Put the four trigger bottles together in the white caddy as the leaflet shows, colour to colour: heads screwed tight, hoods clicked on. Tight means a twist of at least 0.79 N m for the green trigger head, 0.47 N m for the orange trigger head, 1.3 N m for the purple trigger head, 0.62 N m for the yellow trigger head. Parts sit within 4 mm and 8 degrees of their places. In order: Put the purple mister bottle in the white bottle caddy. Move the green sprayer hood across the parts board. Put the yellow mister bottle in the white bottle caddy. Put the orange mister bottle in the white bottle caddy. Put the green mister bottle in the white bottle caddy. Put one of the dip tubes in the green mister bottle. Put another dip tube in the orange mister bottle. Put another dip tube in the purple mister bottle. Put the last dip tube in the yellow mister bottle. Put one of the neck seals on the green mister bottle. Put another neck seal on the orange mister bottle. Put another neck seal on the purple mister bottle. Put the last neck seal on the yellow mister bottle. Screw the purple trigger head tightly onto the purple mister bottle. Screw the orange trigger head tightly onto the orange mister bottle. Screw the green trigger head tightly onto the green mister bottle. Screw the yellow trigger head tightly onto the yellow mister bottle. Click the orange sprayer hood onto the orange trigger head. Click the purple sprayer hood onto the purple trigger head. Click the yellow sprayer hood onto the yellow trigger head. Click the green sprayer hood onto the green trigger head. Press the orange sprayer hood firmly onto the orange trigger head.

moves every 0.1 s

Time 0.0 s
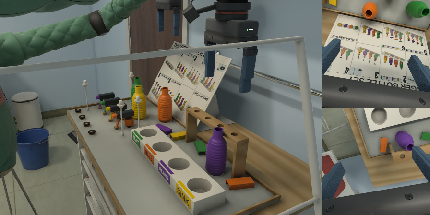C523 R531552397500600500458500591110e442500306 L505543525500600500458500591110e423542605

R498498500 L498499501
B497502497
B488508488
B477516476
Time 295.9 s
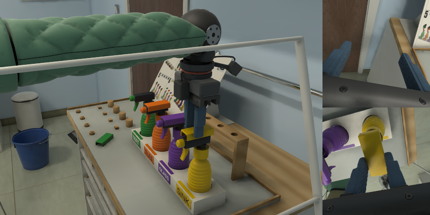C523 R515580395500600499542500409028e406527329 L431593613589540520523499403078e273565666

R499504499
R498503499
R498503499
R499503498
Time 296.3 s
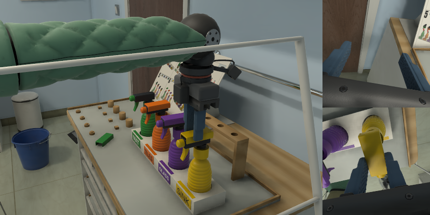C523 R515582395500600499542499409028e407528329 L431593613589540520523499403078e273565666

R499504498
R499504499500499500500e505501506
R499505499
R499499499500500500500
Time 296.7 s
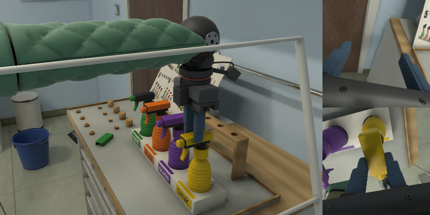C523 R515583395501600500542499409028e406527329 L431593613589540520523499403078e273565666

hold
hold
hold
hold
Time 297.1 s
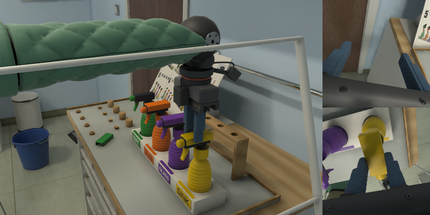C523 R515583395500600500542500409028e406527329 L431593613589540520523500403078e273565666

hold
R499499498500500500518
hold
hold
hold
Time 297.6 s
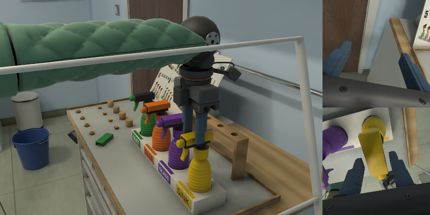C523 R515583395500600500542500409046e406527328 L431593613589540520523499403078e273565666

hold
hold
R499496500500499500500
R497487502500498500500
R492479506500496500500
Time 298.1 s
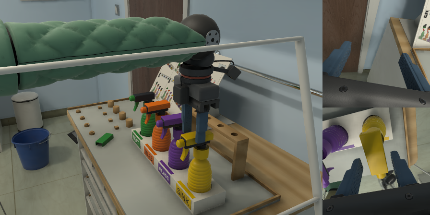C523 R515581395500600499543500410046e406527329 L431593613589540520523500403078e273565666

R480481519500493500500
R470489532500492500500
R464495539500493500500
R463497541500493501500
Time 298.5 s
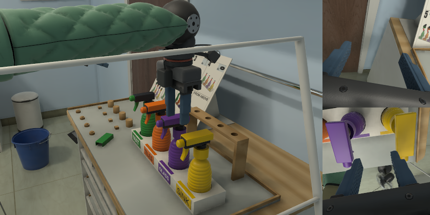C523 R504576407500600499552499415046e405524328 L431593613589540520523499403078e273565666

R462500541501493501500
R463501541501492500500e506497509
R462500540501492500500e506494511
R462499541500492501500e508493514
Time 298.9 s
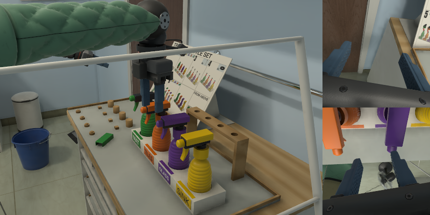C523 R490576425500600499561499421046e405522330 L431593613589540520523500403078e273565666

R462500541500492501500e509494515
R463500541501491500500
R463500540501492500500
R464500539500492501500
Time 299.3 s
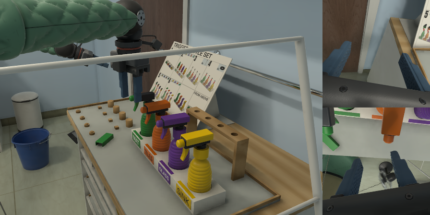C523 R475577443500600500570499429046e408519335 L431594613589540520523499403078e273565666

R462500540500491501500e513494523
R463502540501492500500e513493525
R464506539501492500500e514497524
R465513537501490500500e516501526
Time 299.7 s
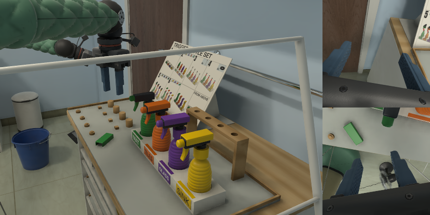C523 R460578461500600499579499438046e412516343 L431593613589540520523499403078e273565666

R470526531500489501500e517507524
R477537524500489501500
R484547516501490501500
R491550508501491500500
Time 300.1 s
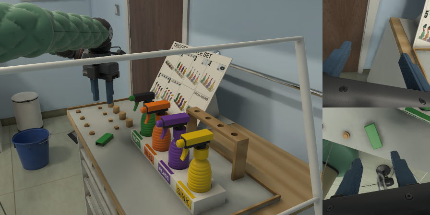C523 R450593472499600499587500451046e419521351 L431594613589540520523499403078e274565666

R495553502501491500500e514527509
R498551500500492500500e512524507
R499540499500495500500e510521507
R498528499501497500500
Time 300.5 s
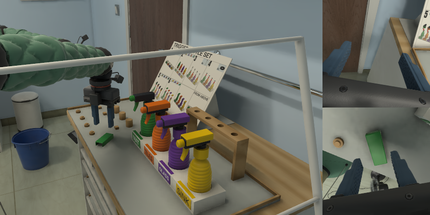C523 R449614473499600499592500461046e423530353 L431593613589540520523500403078e274565666

R499514499
hold
R499499499
hold
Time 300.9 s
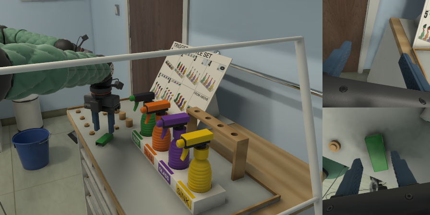C523 R449618473499600500592501462046e424533352 L431593613589540520523499403078e273565666

R499501498
R500509496499500499500
R500516495
R499519497
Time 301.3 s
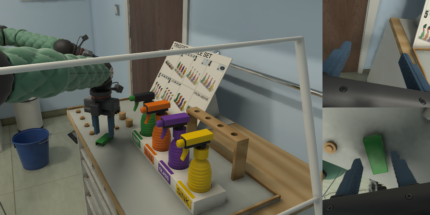C523 R449622472500600499592500462046e424534353 L431593613589540520523499403078e274565666

R499516498
R499509499
hold
hold
